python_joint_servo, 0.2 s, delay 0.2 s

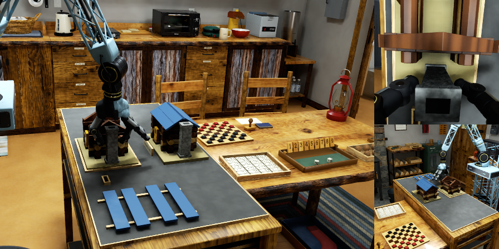R joints 37 25 15 132 7 27 -29, 497 -141 977, 2 18 -98, 100 0 2, 54, tips 0 -40 176, 30 120 161, 0 38 178, -30 124 157. Torso joints 579. Camera 226 -1469 1564, 37 86 -36, 93 -37 7
arm.servo_j([0.650, 0.444, 0.268, 2.299, 0.120, 0.469, -0.511])
arm.gripper.move(0.054)
arm.move_thumb(0.000, -0.040, 0.176)
arm.move_index(0.030, 0.120, 0.161)
arm.move_middle(0.000, 0.038, 0.178)
arm.move_ring(-0.030, 0.124, 0.157)
torso.move(0.579)

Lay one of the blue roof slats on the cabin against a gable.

arm.servo_j([0.652, 0.451, 0.272, 2.299, 0.115, 0.462, -0.507])
arm.move_index(0.030, 0.125, 0.157)
arm.move_middle(0.000, 0.037, 0.178)
torso.move(0.607)
